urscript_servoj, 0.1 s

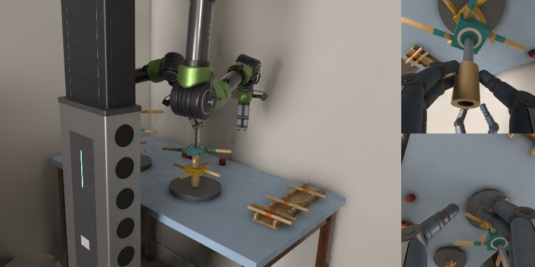R joints -11 -13 121 18 -71 154, 422 -119 253, 0 1 -100, -80 -61 -1, 24, tips 0 -21 145, 12 20 147, -12 20 147. L joints -74 -19 125 -48 -105 -62, 266 -31 267, 31 -28 -91, 66 75 0, 24, tips 0 21 145, 12 -20 146, -12 -20 146. Torso joints 817. Base. Camera -699 -926 582, 72 65 -26, 68 -73 4
servoj([-0.1938, -0.2290, 2.1157, 0.3156, -1.2467, 2.6857]) # right
rq_move(207) # right
set_thumb([0.000, -0.021, 0.145]) # right
set_index([0.012, 0.020, 0.147]) # right
set_middle([-0.012, 0.020, 0.147]) # right
servoj([-1.2950, -0.3336, 2.1828, -0.8337, -1.8396, -1.0831]) # left
rq_move(206) # left
set_thumb([0.000, 0.021, 0.145]) # left
set_index([0.012, -0.020, 0.146]) # left
set_middle([-0.012, -0.020, 0.146]) # left
set_torso([0.817])
set_base([0.000, 0.000, 0.0000])

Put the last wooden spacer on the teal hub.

rq_move(206) # right
set_index([0.012, 0.019, 0.147]) # right
set_middle([-0.012, 0.019, 0.147]) # right
servoj([-1.2948, -0.3366, 2.1695, -0.8305, -1.8287, -1.0706]) # left
rq_move(237) # left
set_thumb([0.000, 0.015, 0.143]) # left
set_index([0.012, -0.016, 0.145]) # left
set_middle([-0.012, -0.014, 0.144]) # left
